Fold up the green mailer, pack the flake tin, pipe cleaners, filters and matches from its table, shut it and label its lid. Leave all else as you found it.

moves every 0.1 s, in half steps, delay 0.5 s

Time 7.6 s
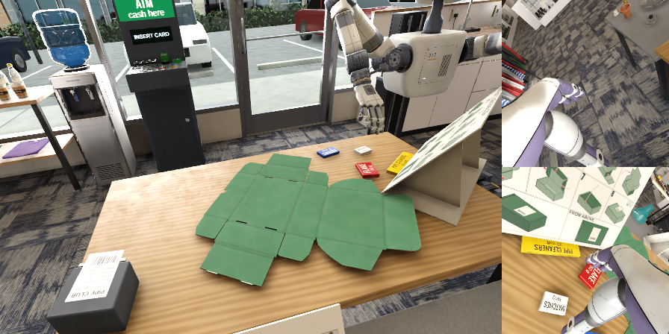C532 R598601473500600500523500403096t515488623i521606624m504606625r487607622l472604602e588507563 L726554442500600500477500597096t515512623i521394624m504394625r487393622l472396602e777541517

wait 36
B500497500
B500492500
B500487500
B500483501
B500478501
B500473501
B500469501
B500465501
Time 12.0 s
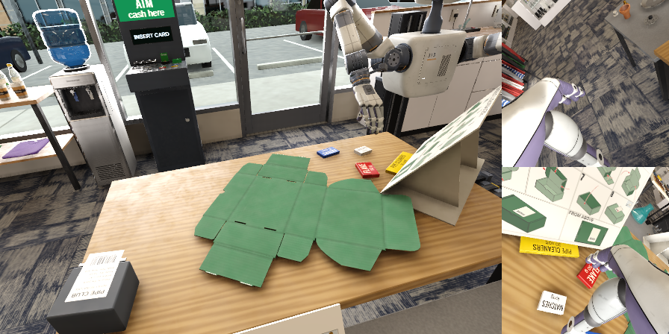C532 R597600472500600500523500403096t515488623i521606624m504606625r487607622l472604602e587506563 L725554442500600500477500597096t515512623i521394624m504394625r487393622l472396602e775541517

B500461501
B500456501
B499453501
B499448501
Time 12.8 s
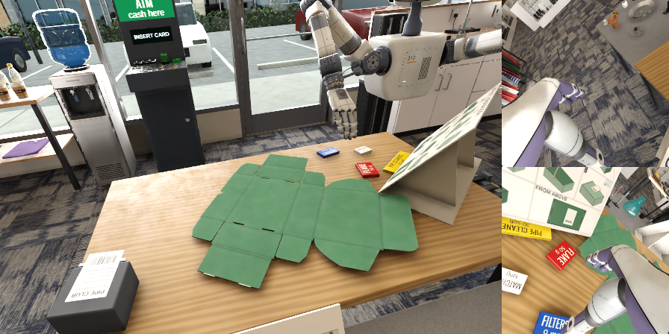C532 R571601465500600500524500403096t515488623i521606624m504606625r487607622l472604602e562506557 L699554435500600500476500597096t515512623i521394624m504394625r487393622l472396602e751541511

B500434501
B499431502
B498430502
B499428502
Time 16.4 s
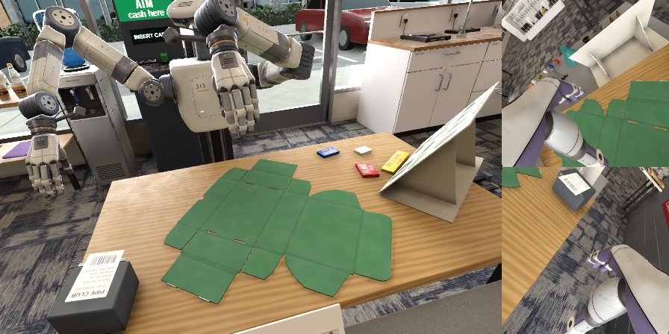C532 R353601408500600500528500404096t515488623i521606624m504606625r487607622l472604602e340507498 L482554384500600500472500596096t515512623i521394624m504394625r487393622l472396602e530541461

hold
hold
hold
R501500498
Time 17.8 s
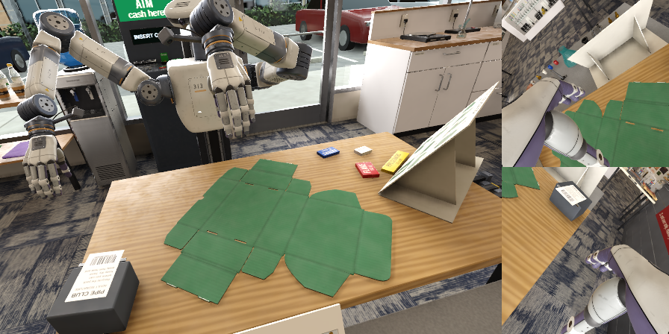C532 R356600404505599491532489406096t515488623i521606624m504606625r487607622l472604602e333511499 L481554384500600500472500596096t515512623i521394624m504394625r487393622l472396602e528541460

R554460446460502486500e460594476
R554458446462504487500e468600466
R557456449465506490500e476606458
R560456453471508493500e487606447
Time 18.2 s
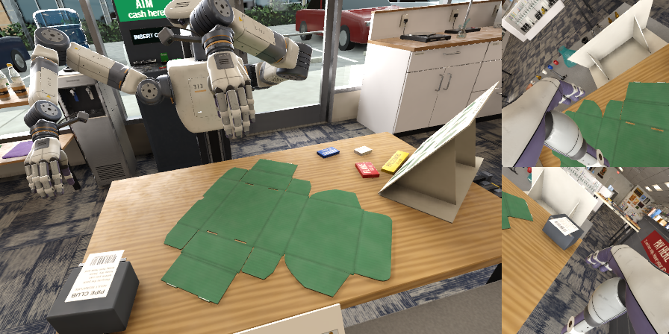C532 R365596394517594469535465413096t515488623i521606624m504606625r487607622l472604602e324522498 L481554383500600500472500596096t515512623i521394624m504394625r487393622l472396602e528541460

R563460461478510496500e496606440
R567466467485508500500e508602432
R572474475493506506500e521592425
R576486483502504512500e533580416
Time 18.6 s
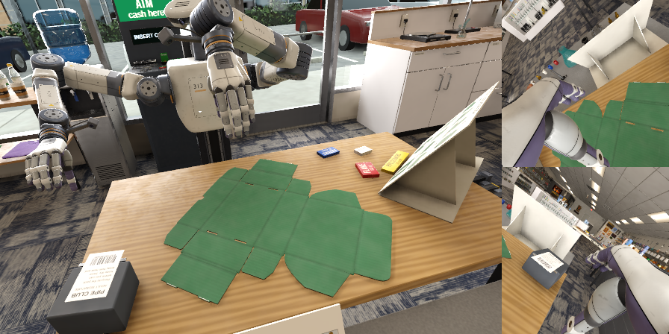C532 R377587381526579444530438427096t515488623i521606624m504606625r487607622l472604602e316541493 L481554383500600500472500596096t515512623i521394624m504394625r487393622l472396602e528540460

R578498494510502519500
R581508507517494526500
R582518522523486533500e553542422
R581522534523478539500e555532427
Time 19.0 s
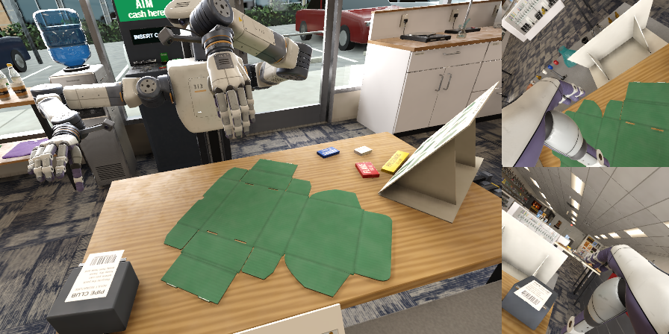C532 R390578372525567430523426437096t515488623i521606624m504606625r487607622l472604602e315563481 L481554383500600500472500596096t515512623i521394624m504394625r487393622l472396602e528541460

R580522547523470544500e558522430
R577520556523464546500e558512435
R565516563519460544500e554504446
R558512566517458543500e552498450
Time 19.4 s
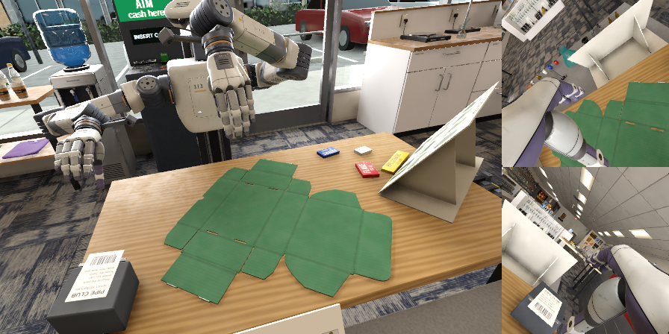C532 R406577371516574435532434432096t515488623i521606624m504606625r487607622l472604602e323578464 L481554383500600500472500596096t515512623i521394624m504394625r487393622l472396602e528541460

R548506562514458540500e548494455
R541502559510458539500e544492459
R529500550506462533500e540492469
R522498543505468526500e536492475
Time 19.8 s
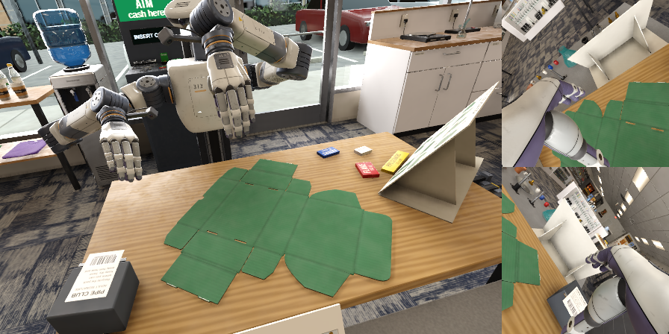C532 R423582381502587451562460432096t515488623i521606624m504606625r487607622l472604602e335583449 L481554383500600500472500596096t515512623i521394624m504394625r487393622l472396602e528540460

R516498535504476521500
R510498523503482514500
R506500513501490507500
R502500505501496503500
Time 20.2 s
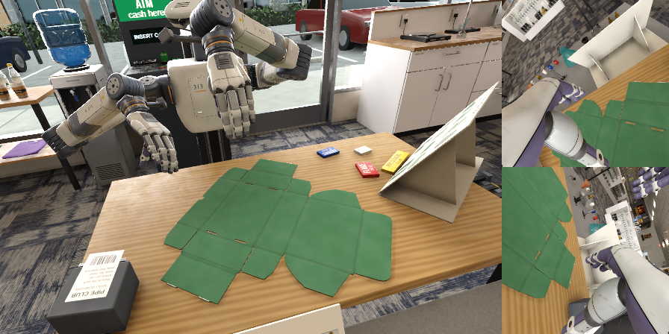C532 R433584395489590458588489453096t515488623i521606624m504606625r487607622l472604602e346582439 L481554383500600500472500596096t515512623i521394624m504394625r487393622l472396602e528541460

hold
hold
hold
Rm500499500
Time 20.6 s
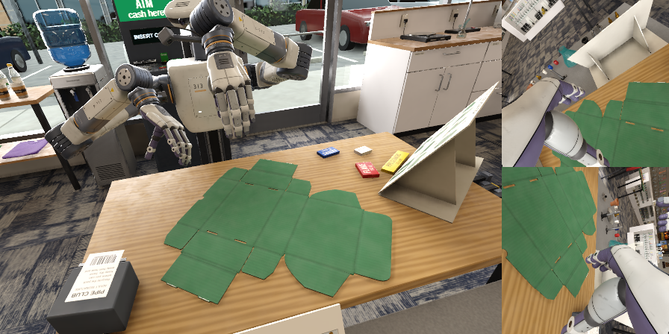C532 R436584402483589458596505471096t515488623i521606624m504606625r487607622l472604602e352580435 L481554383500600500472500596096t515512623i521394624m504394625r487393622l472396602e528540460

Ri498500500m500485500r500492501l500499501
Ri496500500m500453485r500462496l502480507
Ri495500500m501444465r502437471l505448499
Ri496500500m502456453r502445450l507437472
Rm502481463r502471453l505457453
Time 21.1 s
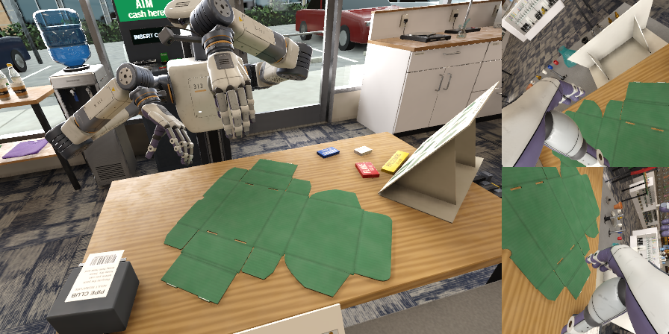C532 R437584403483589458596506473096t515488623i521606624m504606625r487607622l472604602e352580435 L481554383500600500472500596096t515512623i521394624m504394625r487393622l472396602e528540460

Rr501494474l502484460
Rm501498493l500499483
Rm500499498r501500498l501500497
R507502492r500500498l501500498 L509508506501504498500
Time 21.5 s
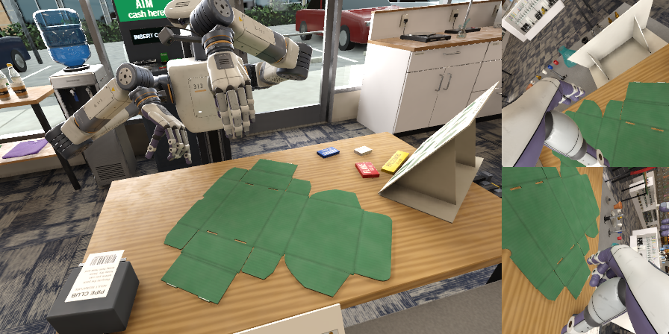C532 R437584403483589458596506473077t515488623i517605624m505554603r488555608l474568608e352580435 L481554383500600500472500596096t515512623i521394624m504394625r487393622l472396602e528540460

R521508480r500500498 L525522519500512494500
R539516468r500500498 L548536532499520491500
R553522459r500500498l500500498 L565550541498528488500
R558524452r500500498 L572556546499532487500
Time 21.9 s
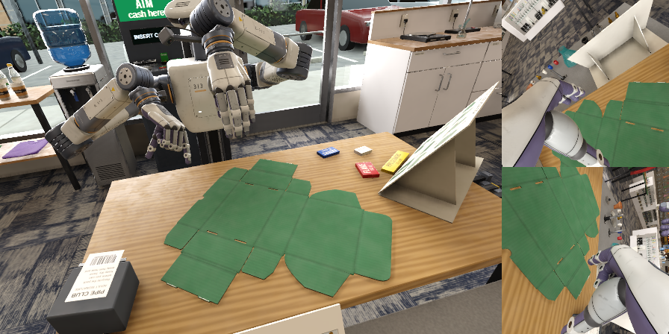C532 R437584403483589458596506473072t515488623i515605624m506544575r490540571l478538563e352580435 L481554383500600500472500596096t515512623i521394624m504394625r487393622l472396602e528540460

R559522450 L571558548500532485500
R559522448 L571558550498532482500e589536553
R559524450 L571556550498532484500
R559524450 L572558550500532485500
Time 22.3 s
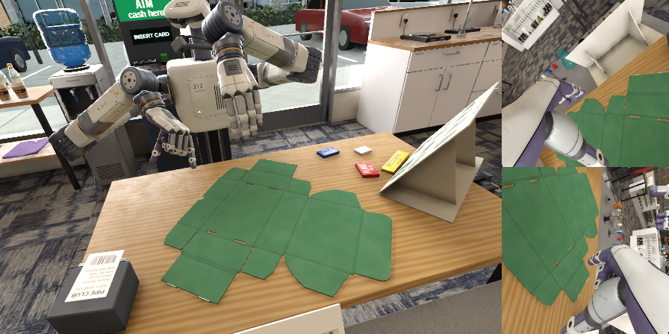C532 R442586398483589458596506473072t515488623i515605624m506543574r490540568l479539561e356581433 L487559388505600499482502598096t515512623i521394624m504394625r487393622l472396602e536544462

R559524450 L571558550500532485500
R557524449 L571556550500532485500
R557524449 L572558550500532485500
R558522452 L572558550500530485500
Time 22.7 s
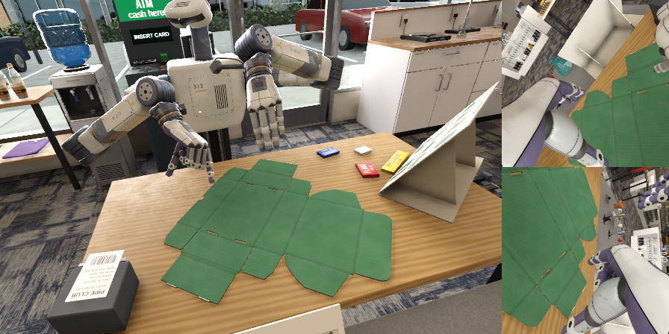C532 R455591387482589458596506473072t515488623i515605624m506543574r490540567l479539560e368583428 L503571398517598495506504600096t515512623i521394624m504394625r487393622l472396602e556553471

R559522450 L571558550500530485500
R557522449 L571556550500532485500
R557524449 L568554546500532485500
R556526451 L559548541500532485500e528510582
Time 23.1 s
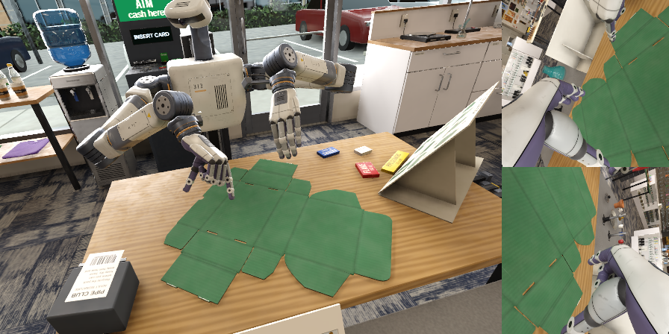C532 R467596377482589458596506473072t515488623i515605624m506543574r490540567l479539560e380584424 L519584409526596489530503595096t515512623i521394624m504394625r487393622l472396602e572562486

R556528451 L547540534500532485500e521504571
R550538455 L540546529498524488500e515506564
R538552464 L543564528
R524558473 L541572523
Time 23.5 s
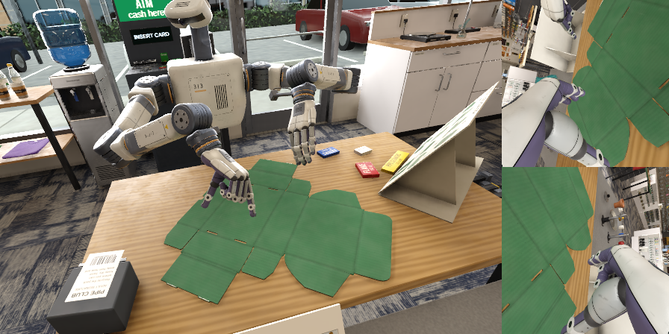C532 R479601366482589458596506473072t515488623i515605624m506543574r490540567l479539560e393584423 L534596419533592481551499586096t515512623i521394624m504394625r487393622l472396602e583569505

R510552485 L525566514
R503534493 L509544504
R499516497 L502520501
hold
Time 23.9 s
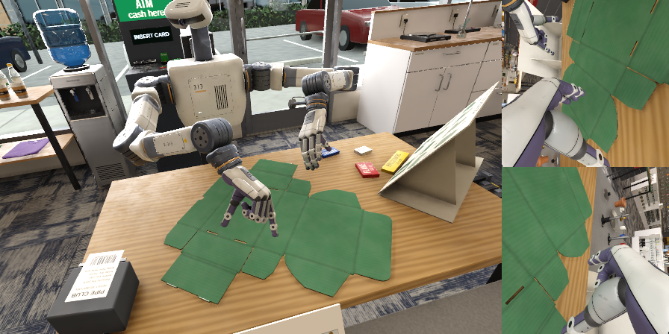C532 R491608356482589458596506473072t515488623i515605624m506543574r490540567l479539560e408583423 L544605426538589474566494574096t515512623i521394624m504394625r487393622l472396602e588572521

hold
hold
R500516500 L498516499
R500532500 L498532499
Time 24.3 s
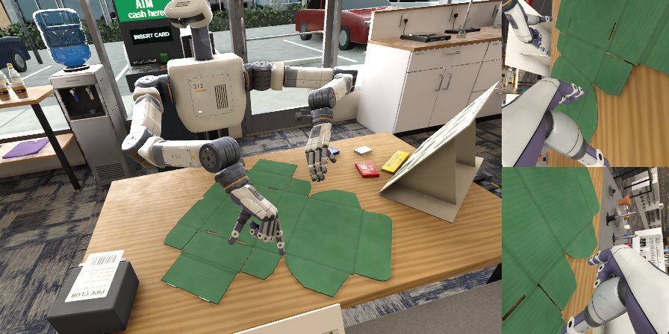C532 R493618353482589458596506473072t515488623i515605624m506543574r490540567l479539560e413586425 L549617429537589474566494574096t515512623i521394624m504394625r487393622l472396602e589574529

R500540500 L499538497
R500536500 L499534497
R499528502 L500528500
R499520502 L500520500500502500500
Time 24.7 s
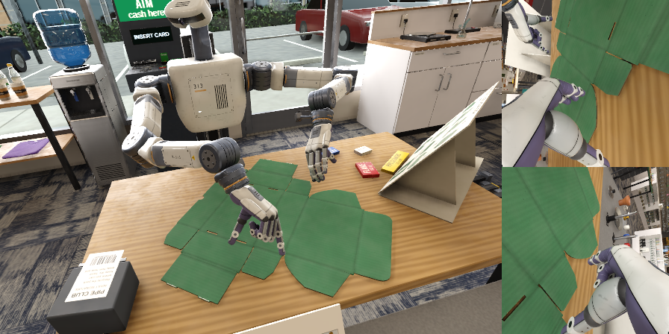C532 R493618354483589458596506473072t515488623i515605624m506543574r490540567l479539560e413586425 L549617429538589474566494575096t515512623i521394624m504394625r487393622l472396602e589574529

R500512504 L497512497
R501508507 L494508493
R504504512 L491504490
R504504517 L490504487
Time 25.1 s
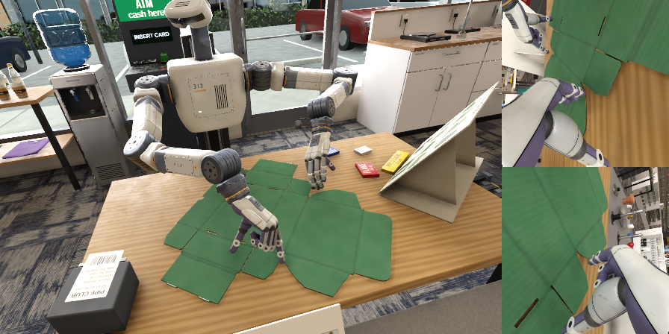C532 R493626354482589458596506473072t515488623i515605624m506543574r490540567l479539560e412590426 L548625428537589474566494575096t515512623i521394624m504394625r487393622l472396602e588577529

R504502521 L488504482
R504504521 L488504482
R503504514 L490504487
hold
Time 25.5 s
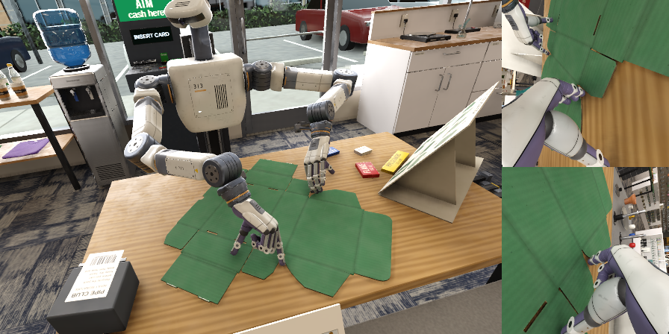C532 R493628355483589458596506473072t515488623i515605624m506543574r490540567l479539560e412592426 L548627427537589473567494574096t515512623i521394624m504394625r487393622l472396602e588578528

Ri502501500 Li502496499
Ri503501500 L501506498i503495498
R501502503 L500506500i503494498
R499504514 L501506507
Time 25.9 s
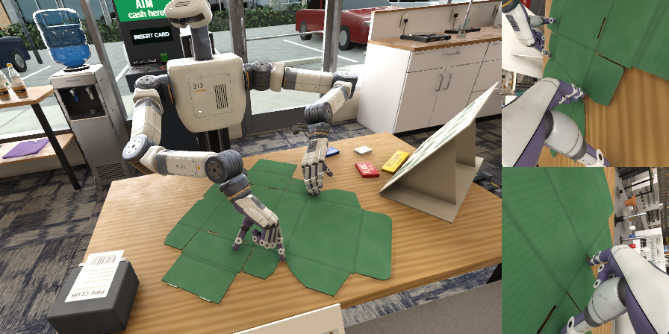C532 R494628359483589457596506473071t515488623i514605624m506543574r490540567l479539560e410593427 L545627424537589473567495574096t515512623i520397625m504394625r487393622l472396602e587579524

R495504528i504501500e477504497 L500506517i503493498
R489504534 L497506523i503494498
R481504531i505498501 L497506525503500499500i503497499
R471506534 L494504526i503499500
R464504537i503495502 L491504522
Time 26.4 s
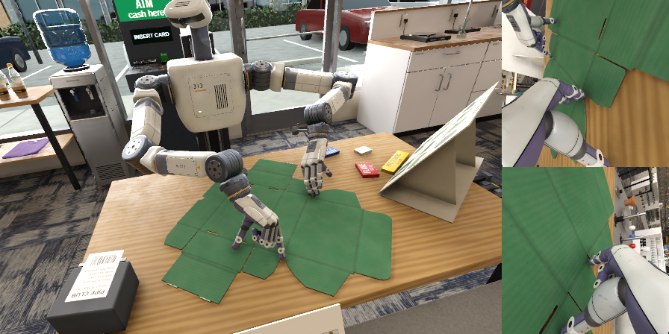C532 R494628359483589458596506472072t515488623i513606623m506543574r490540567l479539560e410594427 L545627424537589473567495574096t515512623i520397625m504394625r487393622l472396602e587579523

R455504536 L486504514i503502501
R451506530i503494502 L483504504i502502501
R449506525i503494502 L483504495i502503501
R448506522i503493502 L484506491
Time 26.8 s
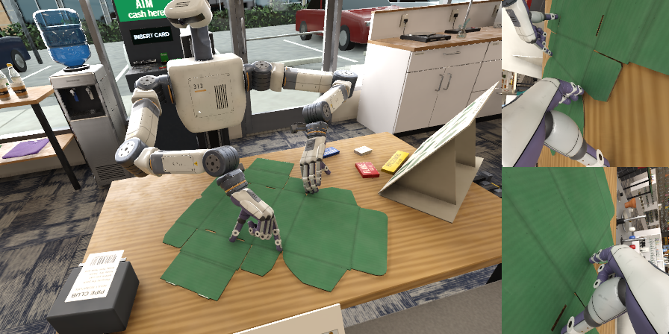C532 R491628366483589457596505473073t515488623i515609622m506543574r490540567l479539560e404595426 L544628428537589473567495574096t515512623i521390623m504393625r487393622l472396602e588579527

R448506522i502492503 L484506491
R449508520i502490503 L484508491
R457508515i502489503 L486508492e497496480
R468508511i502489503 L487508495e498498484
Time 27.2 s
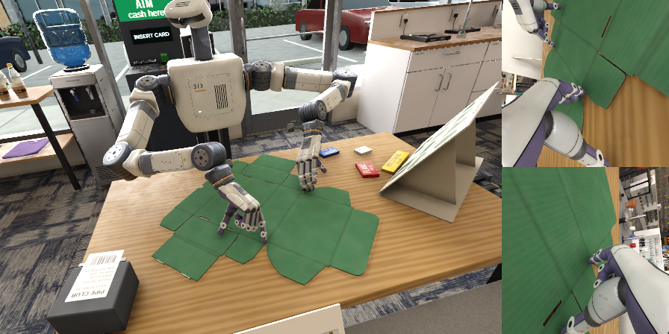C532 R482628373483589457596505473072t515488623i515607623m506543574r490540567l479539560e393599427 L542627431537589473567495574096t515512623i521393624m504393625r487393622l472396602e588579528

R481508503i502489503
Ri502490503
R496510499
hold
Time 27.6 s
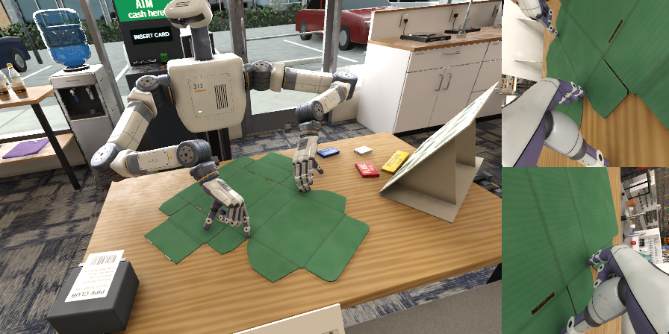C532 R472628378484589457596504473071t515488623i516604624m506543574r490540567l479539560e382600429 L539627429537589473567495574096t515512623i521394624m504393625r487393622l472396602e587580525

Li502502500
Li502503501
Ri502492502 Li502505502
Li502509503
hold
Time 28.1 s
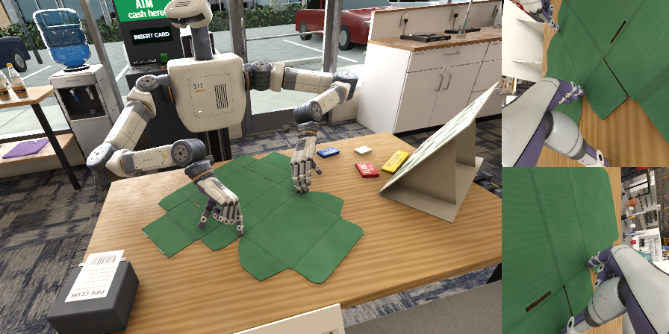C532 R469628379484589457596504473069t515488623i516600625m506543574r490540567l479539560e378601430 L537627429537589473567495574096t515512623i521393624m504393625r487393622l472396602e587579523

R492510499 L498506499
R484510502 L498508499i502508502
R474510507i502493502 L494508498i502509502
R465510512 L488508497i502510503
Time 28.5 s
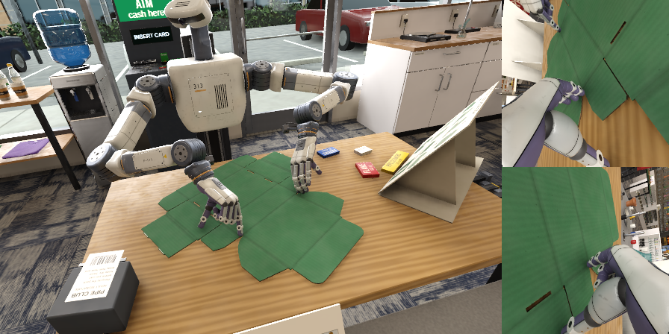C532 R469628379484589457596504473069t515488623i516600625m506543574r490540567l479539560e378601430 L537627428537589473567495574096t515512623i521394624m504393625r487393622l472396602e587579523

R458510520i501493501 L484508498i502511503
R453510526i502494501 L479510498i503509502
R449508531i502495501 L476510501i504503501
R447508535 L474510505
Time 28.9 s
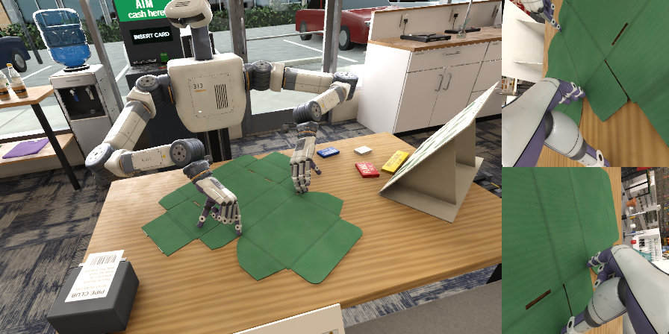C532 R468628380484589457596504473069t515488623i516600625m506543574r490540567l479539560e377601431 L537627428536589472567496574096t515512623i521397625m504393625r487393622l472396602e587580522

R450508538 L474510507
R451508541i503495501 L475510507i505496499
R453508542 L475512507i506494498
R454508544i503494502 L475512507i506493498
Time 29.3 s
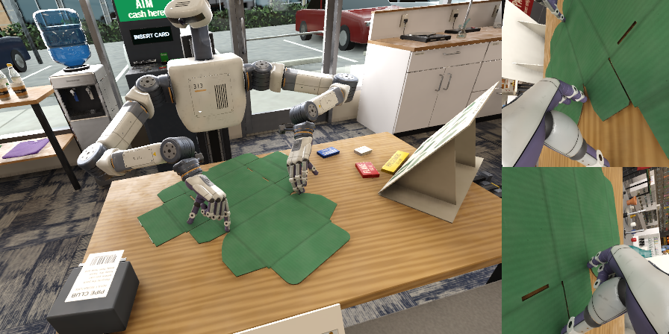C532 R459628384484589457596504473068t515488623i515599625m506543574r490540567l479539560e369601433 L533627427537589472566496575096t515512623i519407627m504393625r487393622l472396602e586580520

R457508543 L474510507i506493498
R455510542i503494502 L472510506
R455510542 L470510501i505497500
R454508540 L469510496i505499500
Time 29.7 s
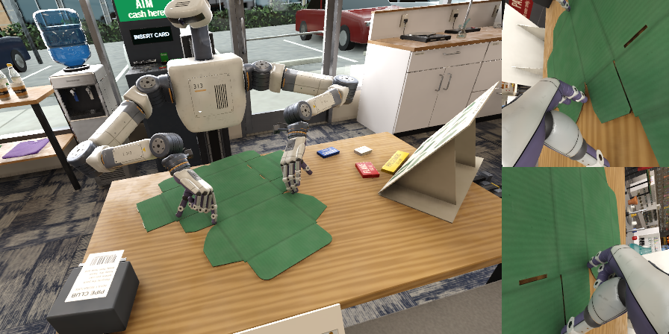C532 R449628393484589457596504473068t515488623i515599625m506543574r490540567l479539560e358601438 L529627428537589472566496575096t515512623i519407627m504393625r487393622l472396602e586582517

R459508533 L472510495i504501501
R467510523 L477510493
R478508511i504495501 L493508497i504501500
R489504496 L509506504i504499500
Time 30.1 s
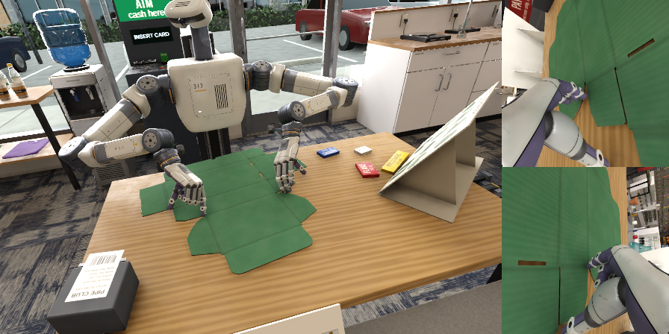C532 R441628402484589456596504473068t515488623i515599626m506543574r490540567l479539560e348599444 L523627429537589472566496575096t515512623i521401625m504393625r487393622l472396602e584583514

R495502491i504495501 L516506504
hold
Ri501495501 Li501504501
Li500506501
